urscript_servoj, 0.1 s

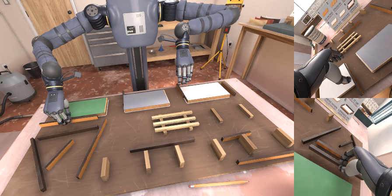R joints 43 68 -55 103 51 -53 38, 555 -366 53, 0 1 -100, 100 2 0, 5, tips 15 36 123, 23 56 125, 7 56 125, -10 43 56, -22 42 51. L joints 81 60 -92 135 44 -73 74, 445 176 127, 0 -1 -100, -99 14 0, 70, tips 15 -5 124, 21 -89 125, 4 -90 125, -12 -90 121, -27 -90 109. Torso joints 633. Base. Camera 1009 -45 482, -78 7 -63, 14 99 -6
servoj([0.7538, 1.1782, -0.9570, 1.7901, 0.8824, -0.9272, 0.6594]) # right
rq_move(242) # right
set_thumb([0.015, 0.036, 0.123]) # right
set_index([0.023, 0.056, 0.125]) # right
set_middle([0.007, 0.056, 0.125]) # right
set_ring([-0.010, 0.043, 0.056]) # right
set_little([-0.022, 0.042, 0.051]) # right
servoj([1.4066, 1.0532, -1.6115, 2.3634, 0.7652, -1.2734, 1.2963]) # left
rq_move(70) # left
set_thumb([0.015, -0.005, 0.124]) # left
set_index([0.021, -0.089, 0.125]) # left
set_middle([0.004, -0.090, 0.125]) # left
set_ring([-0.012, -0.090, 0.121]) # left
set_little([-0.027, -0.090, 0.109]) # left
set_torso([0.633])
set_base([0.000, 0.000, 0.0000])

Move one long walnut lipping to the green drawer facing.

servoj([0.7220, 1.1869, -0.9606, 1.7483, 0.8795, -0.8723, 0.6456]) # right
rq_move(255) # right
set_thumb([0.017, 0.054, 0.117]) # right
set_index([0.022, 0.047, 0.122]) # right
set_middle([0.006, 0.047, 0.121]) # right
set_ring([-0.010, 0.042, 0.056]) # right
set_little([-0.021, 0.041, 0.052]) # right
rq_move(69) # left
set_thumb([0.015, -0.005, 0.125]) # left
set_little([-0.028, -0.091, 0.108]) # left
set_base([0.000, 0.000, -0.0002])
